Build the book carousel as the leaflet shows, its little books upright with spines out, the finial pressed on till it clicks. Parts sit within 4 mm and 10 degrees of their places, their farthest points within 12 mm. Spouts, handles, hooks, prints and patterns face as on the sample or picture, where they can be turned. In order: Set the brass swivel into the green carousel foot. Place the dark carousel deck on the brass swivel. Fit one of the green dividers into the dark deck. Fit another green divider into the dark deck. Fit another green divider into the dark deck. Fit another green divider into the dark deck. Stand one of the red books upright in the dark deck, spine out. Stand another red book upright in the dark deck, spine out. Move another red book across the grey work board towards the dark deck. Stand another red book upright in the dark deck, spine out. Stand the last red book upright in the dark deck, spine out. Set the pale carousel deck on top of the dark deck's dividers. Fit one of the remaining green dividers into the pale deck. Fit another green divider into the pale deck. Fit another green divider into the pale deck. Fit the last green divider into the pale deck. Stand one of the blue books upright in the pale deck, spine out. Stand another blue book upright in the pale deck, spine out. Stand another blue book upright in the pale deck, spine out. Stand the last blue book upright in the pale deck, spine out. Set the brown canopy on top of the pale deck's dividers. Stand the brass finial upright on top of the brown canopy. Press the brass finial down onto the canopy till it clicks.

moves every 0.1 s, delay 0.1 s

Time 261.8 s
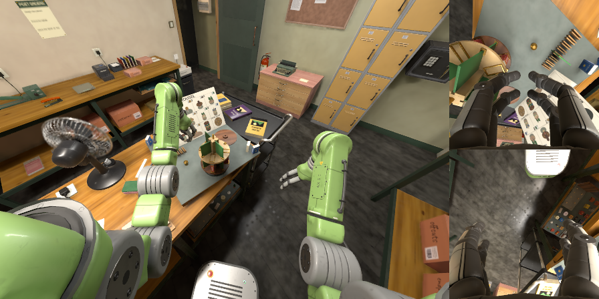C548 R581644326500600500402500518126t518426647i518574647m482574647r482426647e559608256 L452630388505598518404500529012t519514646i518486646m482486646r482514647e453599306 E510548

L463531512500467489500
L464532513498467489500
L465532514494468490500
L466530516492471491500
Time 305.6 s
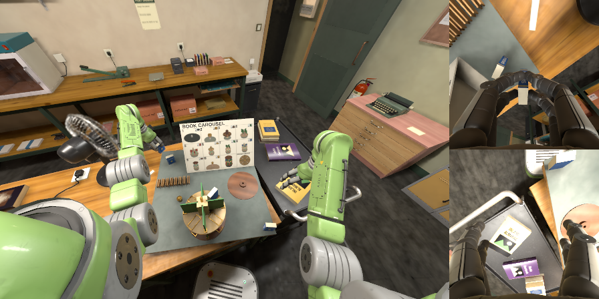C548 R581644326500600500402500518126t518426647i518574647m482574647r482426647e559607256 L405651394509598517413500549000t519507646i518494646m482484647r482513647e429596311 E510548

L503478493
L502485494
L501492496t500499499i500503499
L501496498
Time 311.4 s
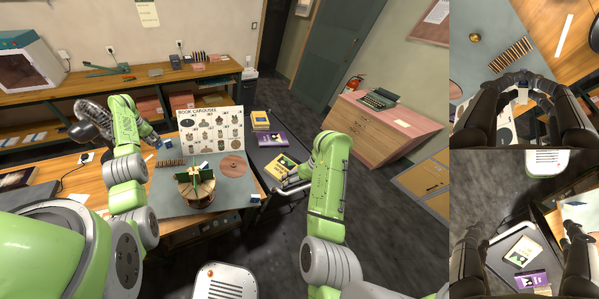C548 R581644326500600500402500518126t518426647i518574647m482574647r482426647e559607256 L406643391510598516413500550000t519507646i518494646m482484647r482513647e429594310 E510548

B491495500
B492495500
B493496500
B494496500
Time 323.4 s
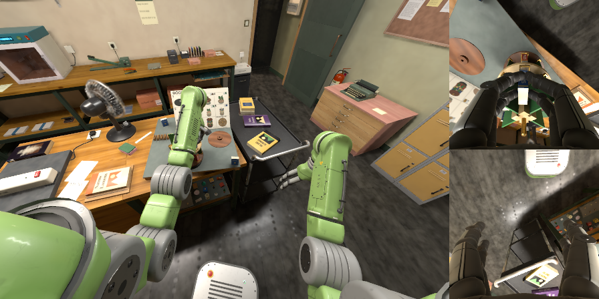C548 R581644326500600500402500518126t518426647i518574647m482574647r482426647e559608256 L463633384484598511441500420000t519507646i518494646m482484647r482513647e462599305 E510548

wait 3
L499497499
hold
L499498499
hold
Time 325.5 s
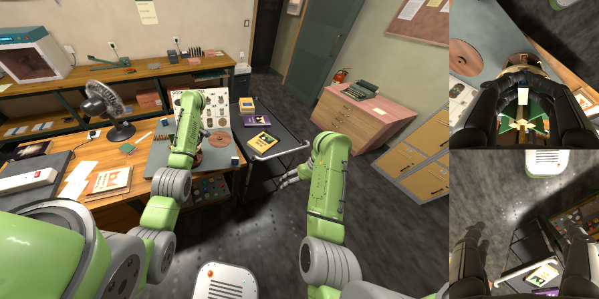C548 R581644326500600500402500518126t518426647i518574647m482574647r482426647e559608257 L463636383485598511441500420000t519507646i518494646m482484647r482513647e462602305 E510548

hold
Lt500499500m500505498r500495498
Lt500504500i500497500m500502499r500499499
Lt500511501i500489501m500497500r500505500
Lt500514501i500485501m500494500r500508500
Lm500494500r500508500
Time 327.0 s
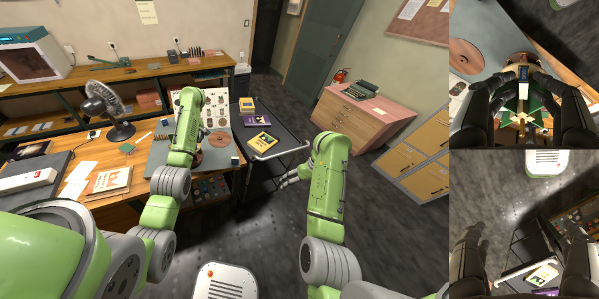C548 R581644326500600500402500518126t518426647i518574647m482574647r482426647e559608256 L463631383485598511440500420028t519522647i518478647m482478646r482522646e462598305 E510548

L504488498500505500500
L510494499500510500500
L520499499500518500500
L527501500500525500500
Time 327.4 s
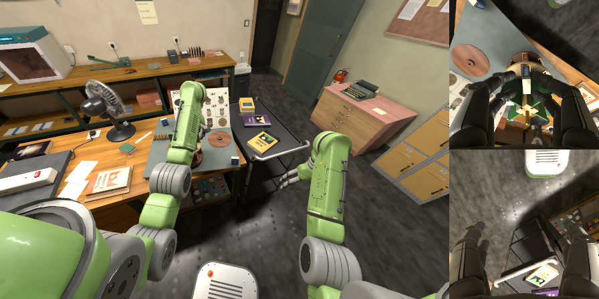C548 R581644326500600500402500518126t518426647i518574647m482574647r482426647e559608256 L466628383486598513432500426028t519522647i518478647m482478646r482522646e463596305 E510548

L531503500500531500500
L532504500500535500500
L531506499500536500500
L529507499500536500500e506501497
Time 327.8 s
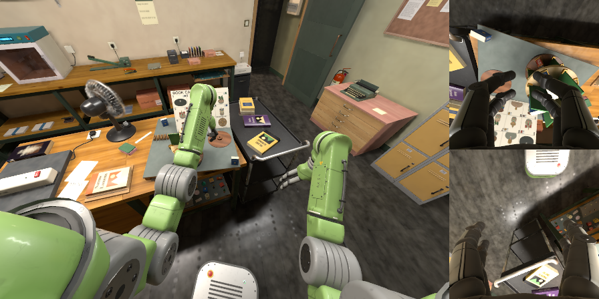C548 R581645326500600500402500518126t518426647i518574647m482574647r482426647e559608256 L481630384494598518404499471028t519522647i518478647m482478646r482522646e467598303 E510548

L526510500501537499500e505502499
L524513500501537499500e503504500
L520518500500536499500e502506502
L516521501500536500500e501507503
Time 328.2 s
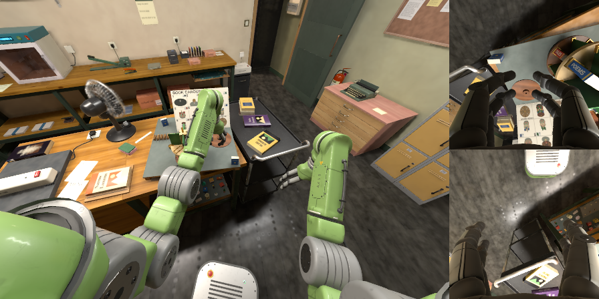C548 R581644326500600500402500518126t518426647i518574647m482574647r482426647e559608257 L492635385505598518403500525028t519522647i518478647m482478646r482522646e469599303 E510548

L515522501501536500500e501506504
L517521502501536499500e502503506
L520519502500536499500e505499510
L522517502500536500500e507497512
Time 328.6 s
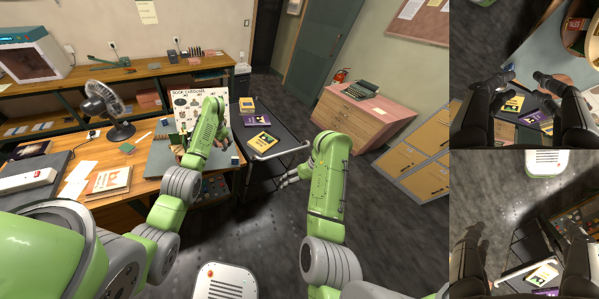C548 R581644326500600500402500518126t518426647i518574647m482574647r482426647e559607257 L500645386513598513430500571028t519522647i518478647m482478646r482522646e470600305 E510548

L523518502501536500500e508495512
L523521502501536499500e509495513
L519524501501534499500
L513525501501531500500e507502514
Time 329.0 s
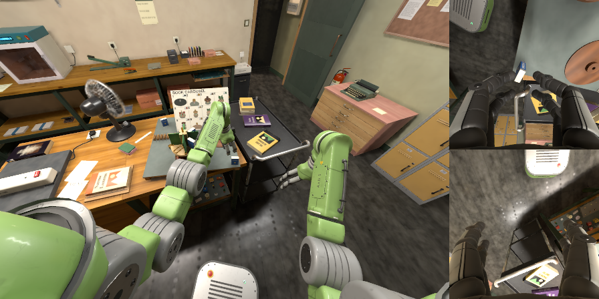C548 R581644326500600500402500518126t518426647i518574647m482574647r482426647e559607256 L509654387518598504475500597028t519522647i518478647m482478646r482522646e474598310 E510548

L507523500500525500500e505504512
L503519499500518499500
L501514499501510499500
L499510499501504500500
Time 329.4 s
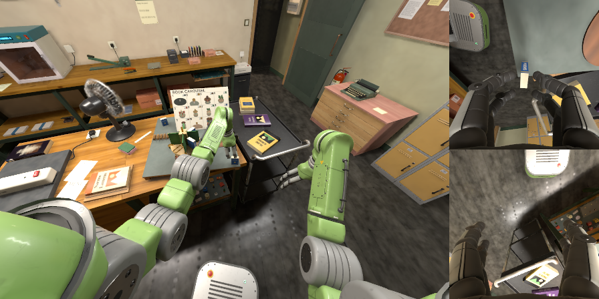C548 R581643326500600500402500518126t518426647i518574647m482574647r482426647e559607256 L512662387519598499504500600028t519522647i518478647m482478646r482522646e475599313 E510548

L499504498
hold
hold
hold
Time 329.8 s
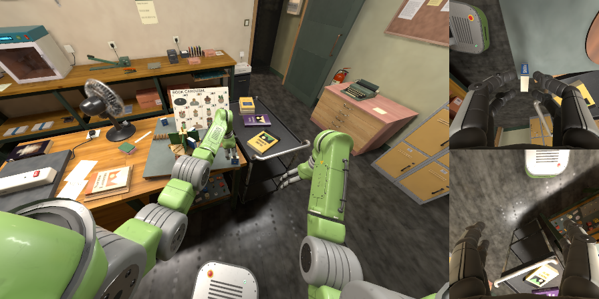C548 R581643326500600500402500518126t518426647i518574647m482574647r482426647e559607257 L512663387519598499504500600028t519522647i518478647m482478646r482522646e475599314 E510548

L499503499
L499508499
L500513499
L500516499
L500515499
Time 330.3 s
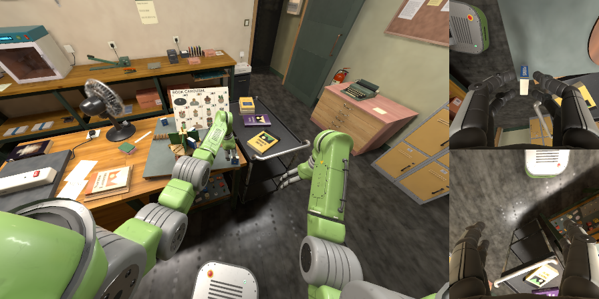C548 R581643326500600500402500518126t518426647i518574647m482574647r482426647e559607256 L512668387519598499504500600028t519522647i518478647m482478646r482522646e475601314 E510548

L499512498
L499506498
hold
hold
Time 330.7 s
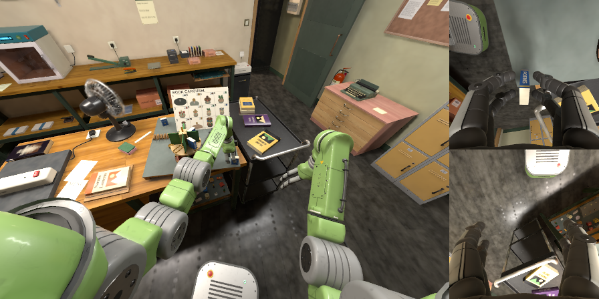C548 R581643326500600500402500518126t518426647i518574647m482574647r482426647e559607256 L512672387519598499504500600028t519522647i518478647m482478646r482522646e475602314 E510548

hold
L499499499500501500500t500495500i500505500m500505500r500495500
hold
Lt500495500i500505500
Lt500495500i500505500m500505500r500495500
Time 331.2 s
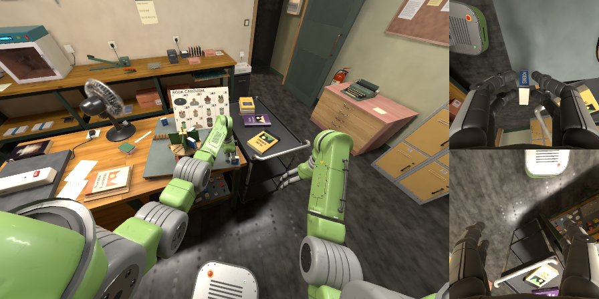C548 R581643326500600500402500518126t518426647i518574647m482574647r482426647e559607257 L512672387519598499505500600021t519518647i518481647m482481646r482519646e475602314 E510548

Lt500495500i500505500m500505500r500495500
Lt500495500i500505500
Lt500495500i500505500m500499500r500499500
Lt500495500i500505500m500499500r500501500
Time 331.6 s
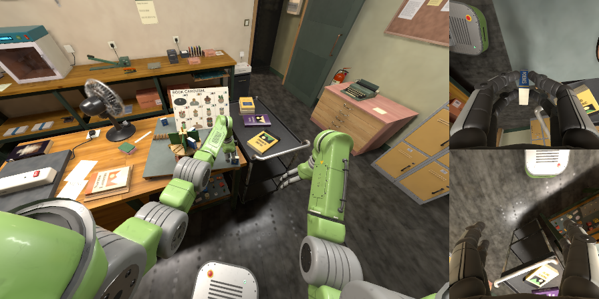C548 R581643326500600500402500518126t518426647i518574647m482574647r482426647e559607256 L512672387519598499505500600010t519512647i518486647m482484647r482515647e475602314 E510548

Lt500495500i500505500
Lt500495500i500505500m500501500
Li500505500
Lt500497499i500506498m500507498r500492498
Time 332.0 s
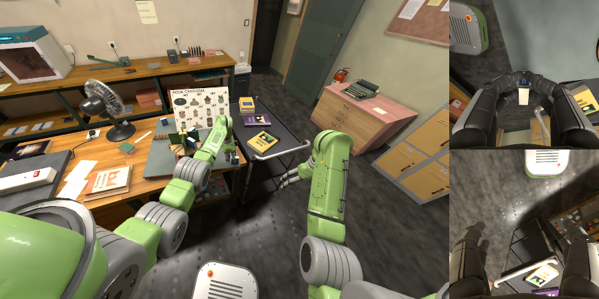C548 R581643326500600500402500518126t518426647i518574647m482574647r482426647e559607256 L512672387519598499505500600000t519506647i518492647m482484647r482516647e475602314 E510548

Lt500492496i500513494m500514495r500485495
Lt500497498i500505497m500507498r500492498
L499494498m500506498r500494498
L499484498
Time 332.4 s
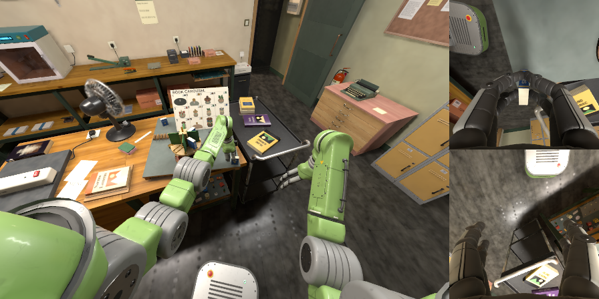C548 R581643326500600500402500518126t518426647i518574647m482574647r482426647e559607256 L512671387519598499505500600000t519506646i518493647m482485647r482514647e475602314 E510548

L499471499501498499500
L499460499501496499500
L497452499501494500500i500504498
L495448498500491500500
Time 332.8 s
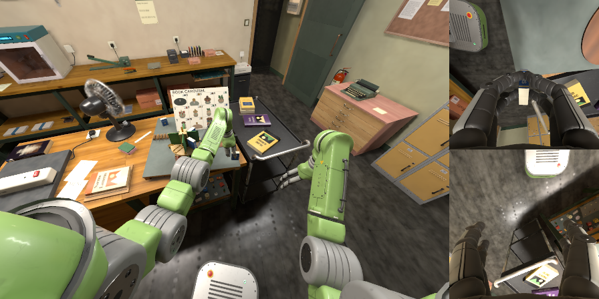C548 R581643326500600500402500518126t518426647i518574647m482574647r482426647e559607256 L512659387520598501501499600000t519506646i518493646m482485647r482514647e475600313 E510548

L493446499500489500500
L491446499501488499500
L486447500501487499500e495475499
L481449500500487500500t500498499
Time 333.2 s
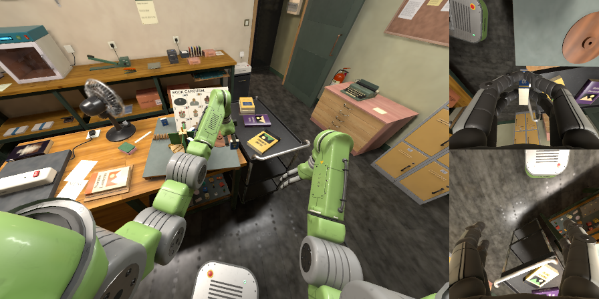C548 R581644326500600500402500518126t518426647i518574647m482574647r482426647e559608256 L507634387520598507482497598000t519506646i518493646m482485647r482514647e473591311 E510548

L475455500500487500500
L470466500500488500500
L463476500500488500500
L457486499500488500500
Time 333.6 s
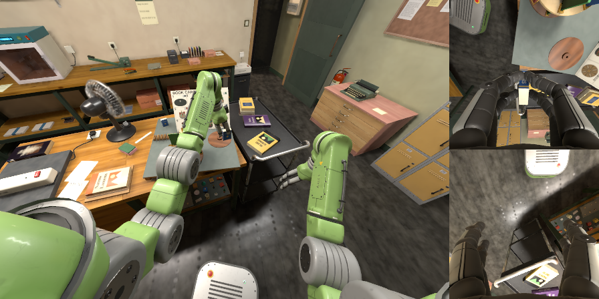C548 R581645326500600500402500518126t518426647i518574647m482574647r482426647e559608257 L495619388519598511464496593000t519506646i518493646m482485647r482514647e467584310 E510548

L451493498500487500500
L447497496499486500500
L446496493499485500500
L447492490500485500500
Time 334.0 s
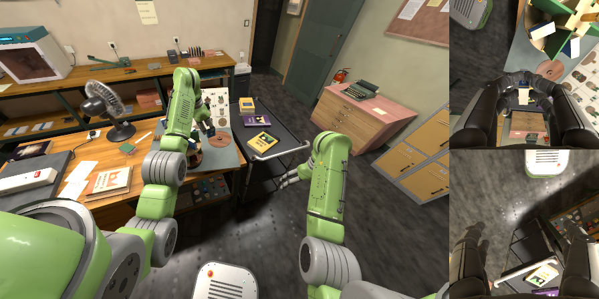C548 R581644326500600500402500518126t518426647i518574647m482574647r482426647e559608256 L474617387517598514446497584000t519506646i518493646m482485647r482514647e458586307 E510548

L449487488500486500500
L450484486499487501500
L454482486498488501500
L459480488498489500500
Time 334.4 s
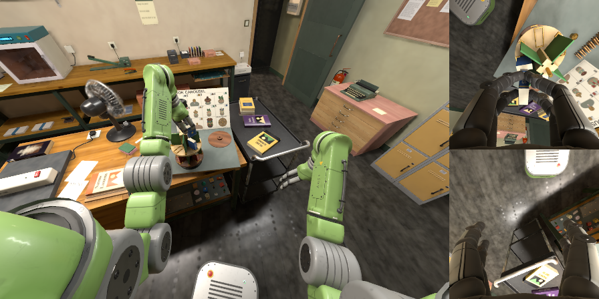C548 R581644326500600500402500518126t518426647i518574647m482574647r482426647e559608257 L452611382514598517430497572000t519506646i518493646m482485647r482514647e450583302 E510548

L466484491498491500500
L474491494499494501500
L481502495499495501500
L486513496499495500500
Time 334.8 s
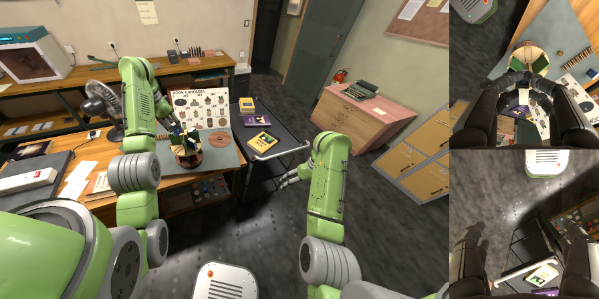C548 R581644326500600500402500518126t518426647i518574647m482574647r482426647e559608257 L441607380512598517424498564000t519506646i518493646m482485647r482514647e446580301 E510548

L490524497499496500500
L494531498499497500500i500503498
L496534499500497500500
L498535499
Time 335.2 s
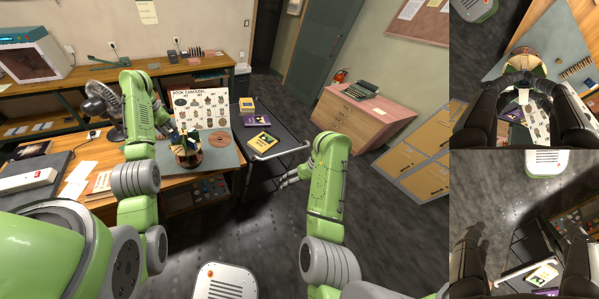C548 R581644326500600500402500518126t518426647i518574647m482574647r482426647e559608257 L437620380511598516420500559000t519506646i518493646m482485647r482514647e444589300 E510548

L500531498500500500500
L501523498i500504499
L500515499
L500509499
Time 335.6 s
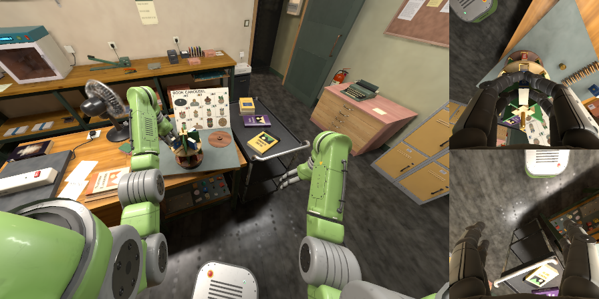C548 R581644326500600500402500518126t518426647i518574647m482574647r482426647e559608257 L437631380511598516420500560000t519506646i518493646m482485647r482514647e444597299 E510548

L500505498
L501502498
hold
hold
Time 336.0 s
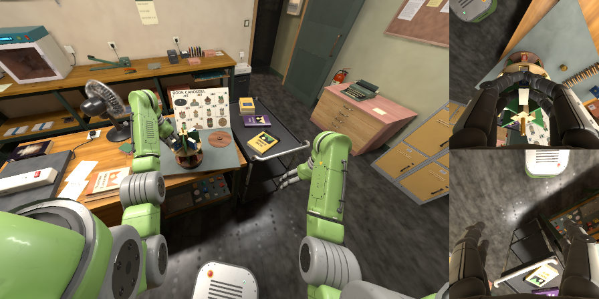C548 R581644326500600500402500518126t518426647i518574647m482574647r482426647e559608257 L437632379511598516420500559000t519506646i518493646m482485647r482514647e444598299 E510548

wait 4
L500499499
L500500499499500500500
L501501499
L501503499
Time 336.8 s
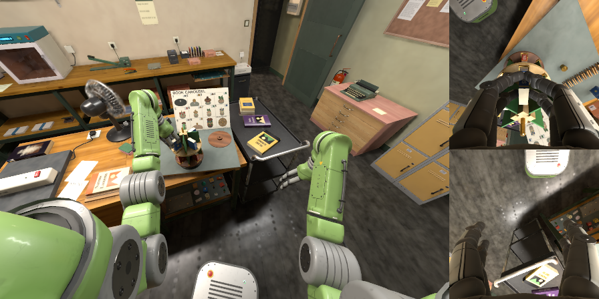C548 R581644326500600500402500518126t518426647i518574647m482574647r482426647e559608257 L437633380511598515420500559000t519506646i518493646m482485647r482514647e444598299 E510548

L500504499
L500504498
L500503498
L500503499
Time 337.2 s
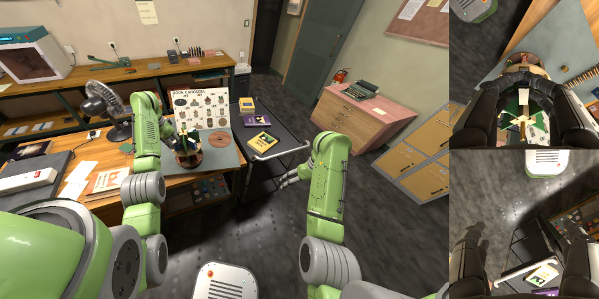C548 R581644326500600500402500518126t518426647i518574647m482574647r482426647e559608257 L437634380511598515420500559000t519506646i518493646m482485647r482514647e444599299 E510548

L500504499
L500504499
hold
hold
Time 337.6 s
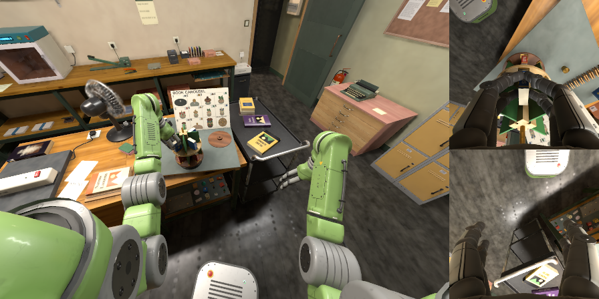C548 R581644326500600500402500518126t518426647i518574647m482574647r482426647e559608257 L437636380511598515420500560000t519506646i518493646m482485647r482514647e444600299 E510548

hold
Lt500502499i500499499m500504498r500497498
Lt500510500i500492500m500499499r500502499
Lt500514500i500487500m500496500r500505500
Lt500512501i500488501m500495501r500505501
Lr500504501
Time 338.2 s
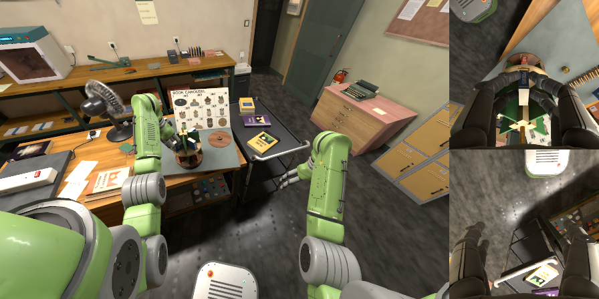C548 R581644326500600500402500518126t518426647i518574647m482574647r482426647e559608257 L437636380511598515420500559016t519517646i518484646m482483646r482517646e444600299 E510548

L501498498m500498500r500502500
L501491498i500499500
L500484499t500499500
L499480499
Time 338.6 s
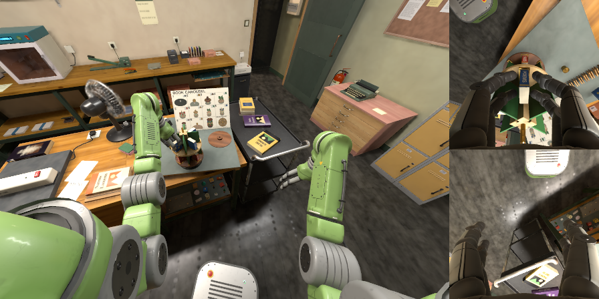C548 R581644326500600500402500518126t518426647i518574647m482574647r482426647e559608257 L437634380511598515420500559025t519520647i518480647m482480647r482520647e444600299 E510548

L499482499
L497488497
L494493495500502500500
L486499490501507501500e495495494
